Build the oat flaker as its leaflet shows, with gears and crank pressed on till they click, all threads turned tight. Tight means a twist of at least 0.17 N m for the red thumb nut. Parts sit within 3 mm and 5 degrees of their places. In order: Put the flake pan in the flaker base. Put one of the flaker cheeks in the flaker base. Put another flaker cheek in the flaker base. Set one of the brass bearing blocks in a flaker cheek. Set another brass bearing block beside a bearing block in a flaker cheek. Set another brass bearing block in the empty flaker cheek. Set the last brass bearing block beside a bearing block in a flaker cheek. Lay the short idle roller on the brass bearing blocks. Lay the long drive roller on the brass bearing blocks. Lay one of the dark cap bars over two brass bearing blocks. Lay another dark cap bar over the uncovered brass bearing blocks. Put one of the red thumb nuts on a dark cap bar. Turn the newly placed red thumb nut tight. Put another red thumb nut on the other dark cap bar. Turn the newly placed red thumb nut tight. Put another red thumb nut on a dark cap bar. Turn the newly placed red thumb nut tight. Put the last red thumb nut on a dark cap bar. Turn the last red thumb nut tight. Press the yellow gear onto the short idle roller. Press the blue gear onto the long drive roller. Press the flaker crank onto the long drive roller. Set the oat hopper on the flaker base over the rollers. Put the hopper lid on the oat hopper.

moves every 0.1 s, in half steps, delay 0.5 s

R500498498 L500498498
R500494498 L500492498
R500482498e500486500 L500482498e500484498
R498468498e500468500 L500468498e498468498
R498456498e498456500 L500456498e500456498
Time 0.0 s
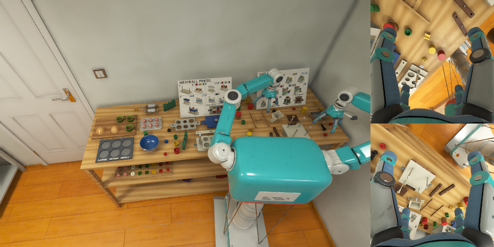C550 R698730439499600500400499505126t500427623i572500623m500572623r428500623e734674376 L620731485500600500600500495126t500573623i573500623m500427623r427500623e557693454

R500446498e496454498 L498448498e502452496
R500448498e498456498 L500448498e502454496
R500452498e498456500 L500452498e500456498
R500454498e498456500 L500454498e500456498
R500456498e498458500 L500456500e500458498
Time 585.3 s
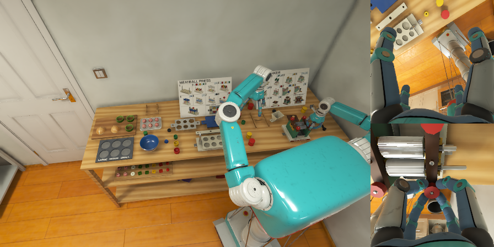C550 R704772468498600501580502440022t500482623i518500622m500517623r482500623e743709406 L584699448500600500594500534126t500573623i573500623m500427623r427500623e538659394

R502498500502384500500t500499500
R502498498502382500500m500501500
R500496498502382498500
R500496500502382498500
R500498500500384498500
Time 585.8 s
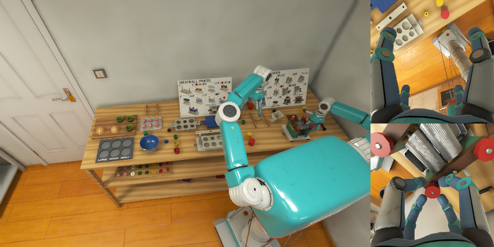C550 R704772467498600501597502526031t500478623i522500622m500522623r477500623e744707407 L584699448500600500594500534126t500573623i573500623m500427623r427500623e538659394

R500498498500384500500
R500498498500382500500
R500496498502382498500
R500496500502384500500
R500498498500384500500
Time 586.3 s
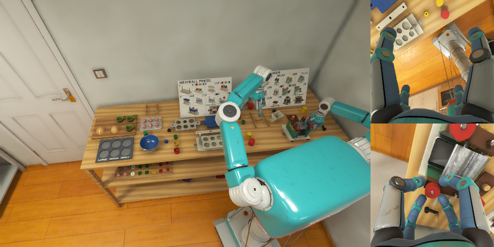C550 R704772468498600502521499598033t500477623i524500623m500523623r477500623e744704407 L584699448500600500594500534126t500573623i573500623m500427623r427500623e538659394

R502498498500382498500
R502498498502382498500
R500496498502382500500
R500496498502384500500
R500496500502384498500
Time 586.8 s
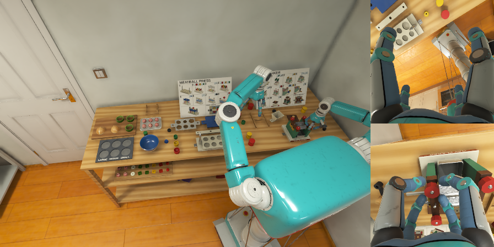C550 R704772468498600501422498563034t500477623i524500623m500524623r477500623e744702408 L584699448500600500594500534126t500573623i573500623m500427623r427500623e538659394

R500498500500382498500
R500498498500382498500
R500498498500384500500
R502496498502384500500
R502498498502382500500
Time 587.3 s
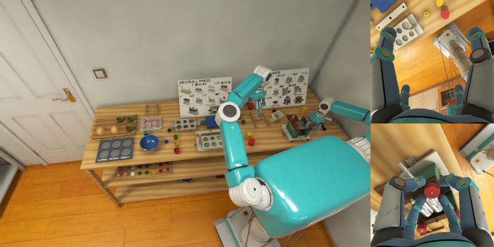C550 R704772467498600501409499459034t500477623i524500623m500524623r477500623e744700408 L584699448500600500594500534126t500573623i573500623m500427623r427500623e538659394

R500498498502390498500
R500496500500432500500
R500496500500476500500
hold
hold
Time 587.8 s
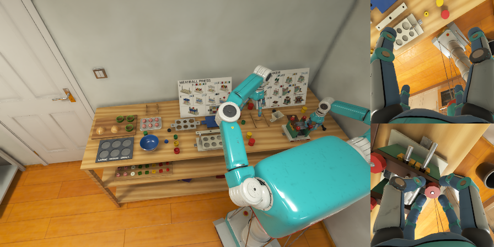C550 R704772468498600501495501400034t500477623i524500623m500524623r477500623e744699409 L584699448500600500594500534126t500573623i573500623m500427623r427500623e538659394

R502498498t500504500i495500500m500495500r506500500
hold
Rt500504500i495500500
R500498498500502500500t500504500i495500500m500495500r506500500
R500498498500512500500t500504500i495500500m500495500r506500500
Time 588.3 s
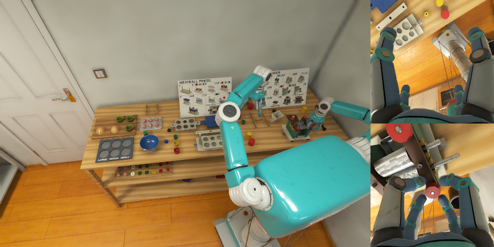C550 R704772468498600501546502411034t500477623i524500623m500524623r477500623e744698409 L584699448500600500594500534126t500573623i573500623m500427623r427500623e538659394

R500498498500528500500t500504500i495500500m500495500r506500500
R502498498500564500500i499500500m500499500r501500499
R502498498500600502500t500507496i487500493m500488493r514500492
R500498498500614502500t500515491i476500485m500477486r525500484e500498500
R500498500498618500500t500521486i469500477m500470478r533500476
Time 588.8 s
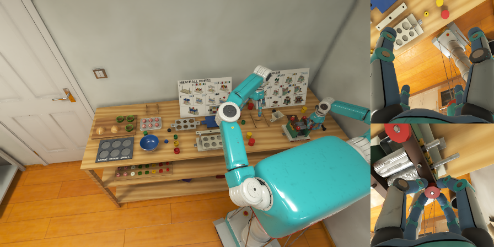C550 R704772467498600501545502411023t500482623i518500623m500518623r483500624e744698409 L584699448500600500594500534126t500573623i573500623m500427623r427500623e538659394

R500496500498618500500t500518489i473500482m500474483r529500481
R500494498500618502500t500514492i478500487m500479488r523500486
R502494498500618502500t500513493
R500496498500620500500
R500496498498620500500
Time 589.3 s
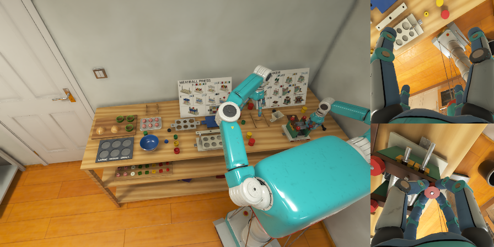C550 R704772467498600501469501405018t500484622i516500623m500515622r485500623e744699409 L584699448500600500594500534126t500573623i573500623m500427623r427500623e538659394

R500496498498618502500
R500496498500618502500
R500496498500618500500
R500496498498618500500
R500496498498618502500
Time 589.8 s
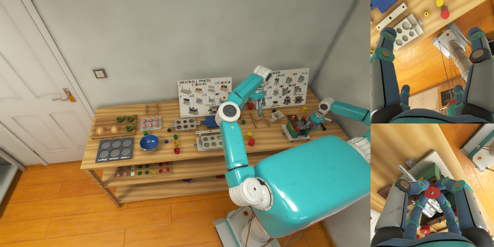C550 R704773468499600501401499486018t500484622i516500623m500515622r485500623e744700408 L584699448500600500594500534126t500573623i573500623m500427623r427500623e538659394

R500496498500620502500e502500498
R500496498500620500500
R500496498500618500500
R500496498500618502500
R500496498500618502500
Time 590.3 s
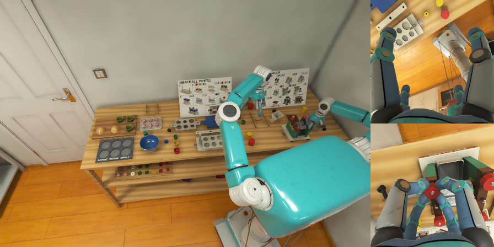C550 R704773468498600501444499583018t500484622i516500623m500515622r485500623e744703408 L584699448500600500594500534126t500573623i573500623m500427623r427500623e538659394

R500496498500618502500
R500496498500618502500
R500496498498618502500
R500496498498620500500
R500496498500620500500
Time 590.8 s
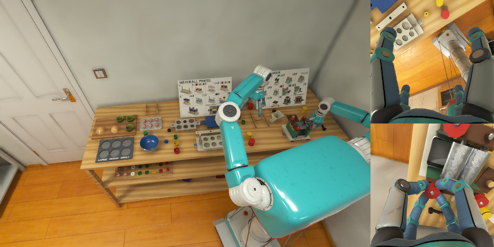C550 R704773468498600501549500587018t500484622i516500623m500515622r485500623e744704407 L584699448500600500594500534126t500573623i573500623m500427623r427500623e538659394

R500496498500618500500e500508496
R500496498500610500500
R500496498500570500500
hold
hold
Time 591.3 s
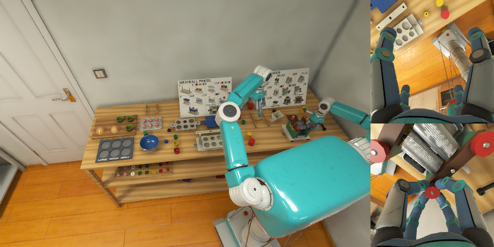C550 R704773468498600501600502494018t500484622i516500623m500515622r485500623e743708406 L584699448500600500594500534126t500573623i573500623m500427623r427500623e538659394

hold
hold
hold
hold
R500494498
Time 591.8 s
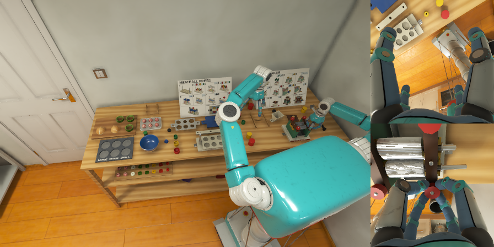C550 R704773468498600501576502435018t500484622i516500623m500515622r485500623e743710406 L584699448499600500594500534126t500573623i573500623m500427623r427500623e538659394

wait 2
Rt500507496i488500494m500489495r512500494
R500494498500498500500t500499500i499500500m500499500r501500500
R500494498500484500500t500498500i501500500m500501500r499500500
R500496498500462500500t500498500i502500500m500503500r498500500
R500496498502428500500t500497499i503500499m500503499r497500499
R500498498502400500500t500495500i505500499m500505499r494500499
R500498498500386500500i505500500m500505500r493500500
R500496498500384500500r495500500
R502498498502384500500t500499501m500502501r498500501
R502498498502382500500i501500500r501500500
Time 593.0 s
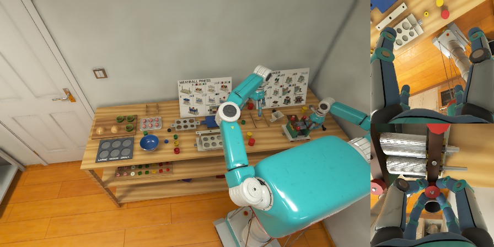C550 R704772467498600501585502447022t500482623i518500624m500517623r483500624e743709406 L584699448500600500594500534126t500573623i573500623m500427623r427500623e538659394

R500498498500382498500r501500500
R500498498500382498500
R500496500502382500500
R500496500502382500500i499500500
R502498498502384498500
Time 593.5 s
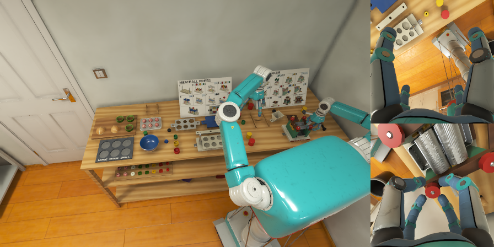C550 R704772467498600501589501545033t500477623i523500623m500523623r476500623e744706406 L584699448500600500594500534126t500573623i573500623m500427623r427500623e538659394

R502498498500384498500
R500498498500382500500
R500496500500382500500
R500496498502382498500
R500498498502384498500
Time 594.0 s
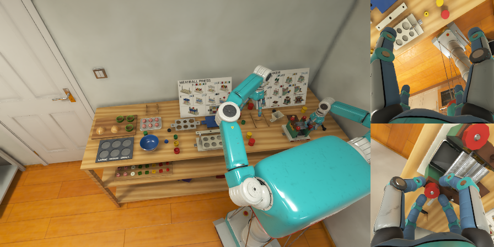C550 R704772467498600501499499600033t500477623i524500623m500523623r477500623e744704407 L584699448500600500594500534126t500573623i573500623m500427623r427500623e538659394

R500498498500384500500
R502498500500382500500
R502496500502382500500
R500496498502382500500
R500496498502382498500
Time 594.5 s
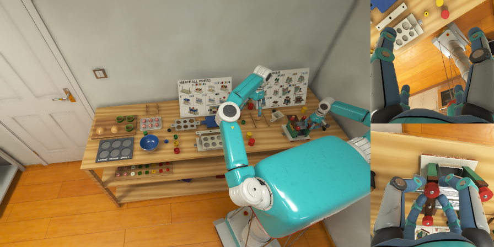C550 R704772467498600501410498544033t500477623i523500623m500523623r477500623e744701408 L584699448500600500594500534126t500573623i573500623m500427623r427500623e538659394

R500498498502384498500
R500498498500384498500
R500498498500382500500
R500498500502382500500
R502496500502390500500
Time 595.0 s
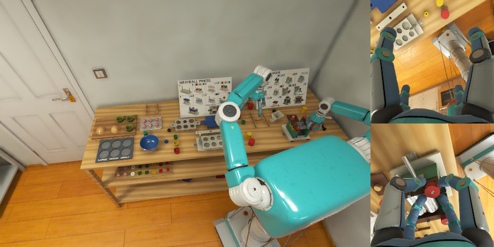C550 R704772467498600501420499440033t500477623i523500623m500523623r477500623e744700408 L584699448500600500594500534126t500573623i573500623m500427623r427500623e538659394

R502496498500432500500
R500498498500476500500
R500498498
hold
Rt500505500i496500500m500495500r505500500
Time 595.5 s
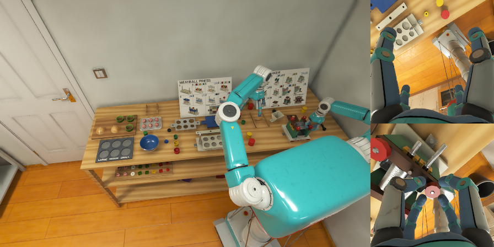C550 R704772467498600501517501402033t500477623i523500623m500523623r477500623e744699409 L584699448500600500594500534126t500573623i573500623m500427623r427500623e538659394

Ri495500500
Rt500505500m500495500r505500500
Rt500505500i495500500m500494500r506500500
R500498498500504500500t500505500i499500500m500494500r506500500
R500498498500512500500t500501500m500499500r506500500
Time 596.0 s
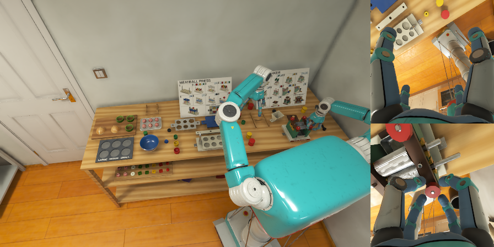C550 R704772467498600501546502411033t500477623i523500623m500523623r477500623e744698409 L584699448500600500594500534126t500573623i573500623m500427623r427500623e538659394

R500498498500526500500t500509496i487500494m500487494r512500494
R502498498500560500500t500516490i476500486m500477485r522500486
R502498498500594500500t500517490i475500485m500476485r522500485
R502496498500606500500i477500487m500478487r521500487
R502496498498608502500t500518490i475500485m500476485r523500485e500500500
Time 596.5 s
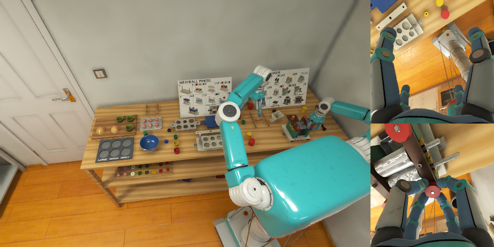C550 R704772467498600501544502410022t500483624i519500624m500518624r483500624e744698409 L584699448500600500594500534126t500573623i573500623m500427623r427500623e538659394

R502496498498610502500t500519488i473500483m500474483r526500482
R502496498500610500500t500521486i470500480m500471480r528500479
R500496496500610500500
R500494496498610502500t500521487r528500480
R500494496498610502500i471500481
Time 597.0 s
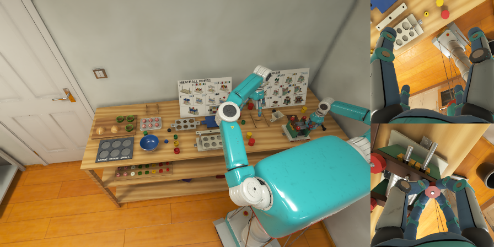C550 R704773468498600501474501404018t500484623i517500622m500516623r485500623e744699409 L584700448500600500594500534126t500573623i573500623m500427623r427500623e538659394

R500494496500610500500
R500496496500610500500
R500496496500610502500
R498496496498610502500
R498496496498610502500e500502500
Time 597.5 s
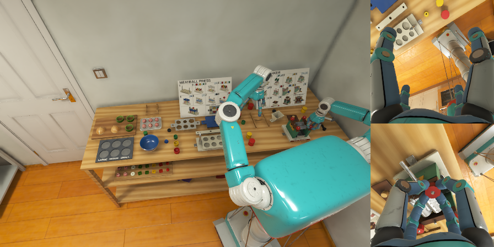C550 R704773468498600501404498473018t500485622i516500622m500515623r486500622e744700408 L584699448499600500594501534126t500573623i573500623m500427623r427500623e538659394

R498496496500610502500
R498496496500610502500
R498496496500610502500
R498496498500610502500
R498496498498610502500
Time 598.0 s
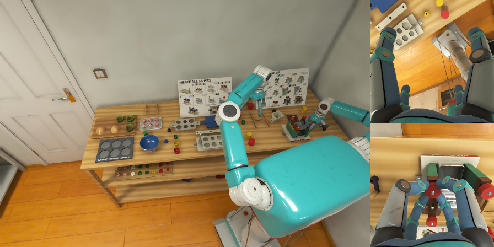C550 R704773468499600501428498569018t500485622i516500622m500515623r486500622e744702408 L584699448499600500594500534126t500573623i573500623m500427623r427500623e538659394

R498496498498610502500
R498496498500610500500
R498496498500610500500
R498496498500610502500
R500496498500608502500
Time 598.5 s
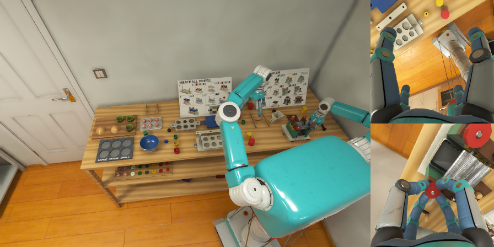C550 R704773467498600501522499597017t500485622i516500622m500515623r486500622e744704407 L584699448499600500594500534126t500573623i573500623m500427623r427500623e538659394

R500496498500594500500e500504498
R500496498500576500500t500520488m501471480
R500496498500560500500m501471480
R500496498500546500500m501471480
R500496498500528500500m501471480
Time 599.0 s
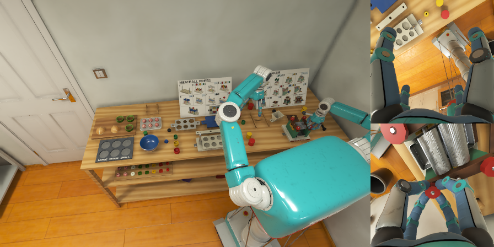C550 R704773467498600501595502532017t500485622i516500622m500516623r486500622e744707407 L584699448499600500594500534126t500573623i573500623m500427623r427500623e538659394

Rm501471480
Rm501471480
Rm501471480
Rt500516491i477500487m501477486r522500486
Rt500505497i492500496m500491496r508500496
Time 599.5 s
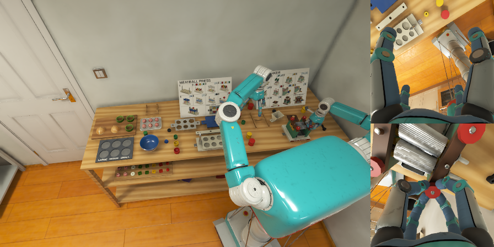C550 R704773467499600501597502477017t500485622i516500622m500516623r486500622e744708406 L584699448499600500594500534126t500573623i573500623m500427623r427500623e538659394

Rt500499500i501500500m500501500r499500500
Rt500498500i502500500m500502500r498500500
Rt500497500i503500500m500503500r497500500
Rt500496500i503500500m500503500r497500500
Rt500492500i507500500m500507500r491500500
Rr492500500
Ri504500500r494500500
Rm500502500
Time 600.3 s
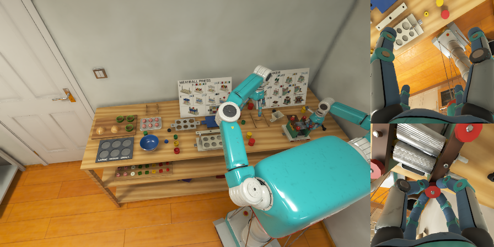C550 R704772467499600501597502475022t500483623i519500623m500518623r483500623e744708406 L584699448500600500594500534126t500573623i573500623m500427623r427500623e538659394

hold
hold
hold
hold
hold
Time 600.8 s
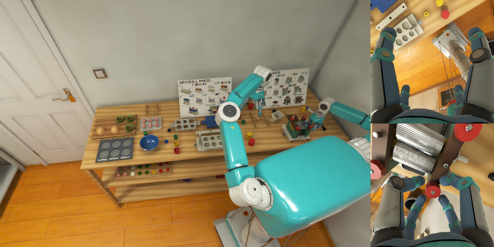C550 R704772467499600501596502474037t500475623i525500623m500525623r475500623e744708406 L584699448500600500594500534126t500573623i573500623m500427623r427500623e538659394

R500492500
R500486500
R502472498
R502462498
R500462498
R500470498
R502482500
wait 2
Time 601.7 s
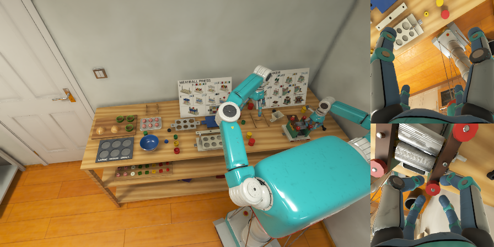C550 R704770467499600501596502474038t500474623i525500623m500525623r475500623e744707406 L584699448500600500594500534126t500573623i573500623m500427623r427500623e538659394

R500498498
hold
hold
hold
R500500498
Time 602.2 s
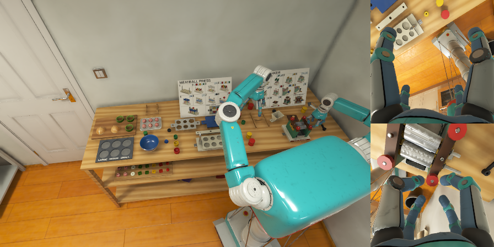C550 R704764467499600501596502474038t500474623i525500623m500525623r475500623e745703406 L584699448500600500594500534126t500573623i573500623m500427623r427500623e538659394

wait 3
R494492499
R484486499500496500500
R464484501500490500500
R442484503500486500500
R420488507500480500500
R402494506500476500500
R394498507500474500500
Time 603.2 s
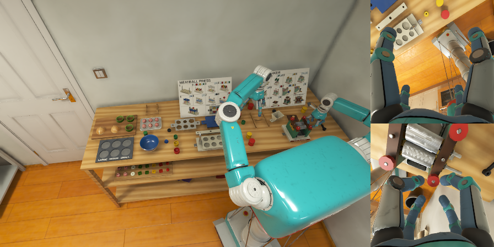C550 R703763467499600501597502474038t500474623i525500623m500525623r475500623e744704407 L584699448499600500594500534126t500573623i573500623m500427623r427500623e538659394

R394498507500474500500
R396504505500474498500
R396512505500474498500
R400524505500474500500
R404534504500474500500
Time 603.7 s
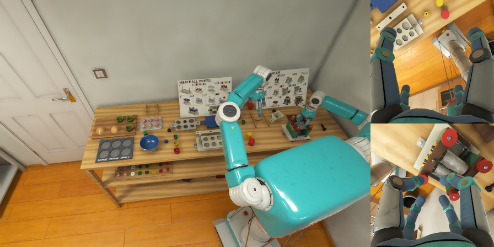C550 R683761469499600501600501492038t500474623i525500623m500525623r475500623e736709416 L584699448499600500594500534126t500573623i573500623m500427623r427500623e538659394

R414538503500476500500
R426536504500480500500
R448526502500486500500
R466516501500490500500
R484506499
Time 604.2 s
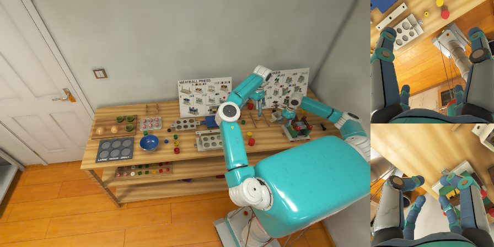C550 R655765471500600500599500517038t500474623i525500623m500525623r475500623e716718429 L584699448499600500594500534126t500573623i573500623m500427623r427500623e538659394

R496500498e500496502
hold
hold
R500498496 L500496496 B500499501
B500499510
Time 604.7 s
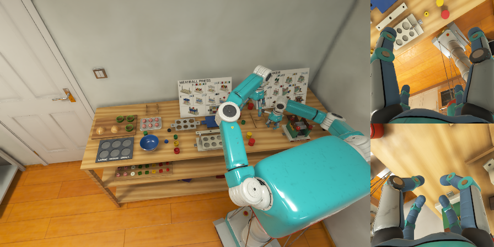C550 R639773473501600499595500531038t500474623i525500623m500525623r475500623e701723434 L584699448500600500594500534126t500573623i573500623m500427623r427500623e538659394

B500499527
R498496498500498500500 L498498498 B500500545
B500501556
B500503559
B500505556
